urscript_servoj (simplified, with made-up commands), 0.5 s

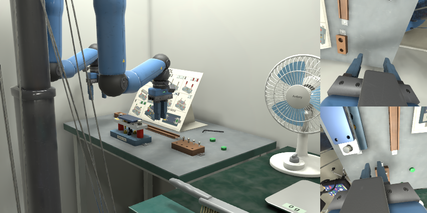R joints -20 -8 110 0 -103 -70, 367 -110 118, -1 0 -100, 100 0 -1, 22. L joints 24 -14 120 0 -106 -114, 324 321 142, 0 0 -100, -100 0 0, 63. Torso joints 808. Base. Camera -602 -1268 511, 62 75 -23, 77 -64 0
right: servoj([-0.3485, -0.1334, 1.9247, 0.0058, -1.7954, -1.2178])
right: rq_move(196)
left: servoj([0.4115, -0.2381, 2.0938, 0.0031, -1.8570, -1.9843])
left: rq_move(84)
set_torso([0.808])
set_base([0.000, 0.000, 0.0000])

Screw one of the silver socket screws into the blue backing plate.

right: servoj([-0.0441, -0.0726, 1.7599, -0.0003, -1.6854, -1.5233])
left: servoj([0.4124, -0.2382, 2.0938, 0.0028, -1.8570, -1.9854])
